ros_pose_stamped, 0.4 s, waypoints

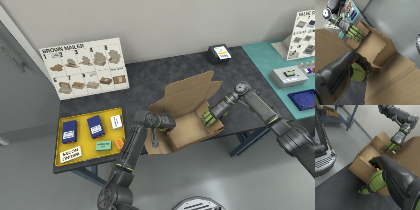R 542 -123 34, -5 13 -99, -30 94 14, 81, tips 14 -1 124, 21 96 125, 3 94 125, -13 95 122, -28 96 107. L 548 134 55, 17 1 -99, -5 100 1, 0, tips 15 -38 123, 23 -50 124, 5 -50 126, -10 -43 56, -22 -42 51. Base. Camera 198 252 848, 53 -11 -84, -22 -97 -1
right_pose: {position: {x: 0.5415, y: -0.1229, z: 0.0339}, orientation: {x: 0.156, y: -0.985, z: -0.069, w: 0.016}}
right_gripper: {position: 0.0805}
right_thumb: {thumb_x: 0.0145, thumb_y: -0.0008, thumb_z: 0.1244}
right_index: {index_x: 0.0208, index_y: 0.0955, index_z: 0.1254}
right_middle: {middle_x: 0.0035, middle_y: 0.0939, middle_z: 0.1253}
right_ring: {ring_x: -0.0129, ring_y: 0.0948, ring_z: 0.1219}
right_little: {little_x: -0.0275, little_y: 0.0961, little_z: 0.1066}
left_pose: {position: {x: 0.5482, y: 0.1339, z: 0.0554}, orientation: {x: -0.025, y: 0.996, z: 0.005, w: 0.086}}
left_gripper: {position: 0.0000}
left_thumb: {thumb_x: 0.0150, thumb_y: -0.0384, thumb_z: 0.1235}
left_index: {index_x: 0.0234, index_y: -0.0499, index_z: 0.1244}
left_middle: {middle_x: 0.0048, middle_y: -0.0497, middle_z: 0.1260}
left_ring: {ring_x: -0.0098, ring_y: -0.0429, ring_z: 0.0561}
left_little: {little_x: -0.0219, little_y: -0.0419, little_z: 0.0510}
base: {forward: 0.0000, left: 0.0000, turn_left: 0.000}

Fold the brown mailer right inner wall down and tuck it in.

right_pose: {position: {x: 0.5419, y: -0.1240, z: 0.0327}, orientation: {x: 0.153, y: -0.986, z: -0.066, w: 0.016}}
right_gripper: {position: 0.0770}
right_thumb: {thumb_x: 0.0155, thumb_y: 0.0043, thumb_z: 0.1244}
right_index: {index_x: 0.0206, index_y: 0.0933, index_z: 0.1255}
right_middle: {middle_x: 0.0035, middle_y: 0.0933, middle_z: 0.1253}
right_ring: {ring_x: -0.0129, ring_y: 0.0897, ring_z: 0.1220}
right_little: {little_x: -0.0280, little_y: 0.0936, little_z: 0.1076}
left_pose: {position: {x: 0.5484, y: 0.1338, z: 0.0539}, orientation: {x: -0.025, y: 0.996, z: 0.003, w: 0.086}}
left_thumb: {thumb_x: 0.0176, thumb_y: -0.0775, thumb_z: 0.0996}
left_index: {index_x: 0.0164, index_y: -0.0266, index_z: 0.1098}
left_middle: {middle_x: 0.0048, middle_y: -0.0366, middle_z: 0.1180}
left_ring: {ring_x: -0.0099, ring_y: -0.0432, ring_z: 0.0561}
left_little: {little_x: -0.0214, little_y: -0.0414, little_z: 0.0512}
base: {forward: 0.0000, left: 0.0001, turn_left: 0.000}
